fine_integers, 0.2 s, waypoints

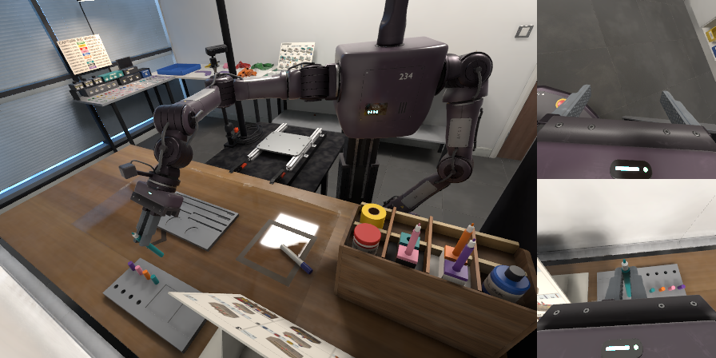R 574 -630 1165, 63 -35 -70, -44 -90 5, 11. L 18 271 615, -20 66 -72, 71 60 36, 110. Base. Camera 906 -270 1576, -79 -13 -60, -9 99 -10
57425,-63027,116533,26460,-5891,10937,1065,1762,27066,61464,-9149,-23813,-8111,11000,0,0,0

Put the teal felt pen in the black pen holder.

57755,-57562,118028,27383,-4697,10878,0,1767,27067,61460,-9150,-23816,-8109,11000,6,-9,0
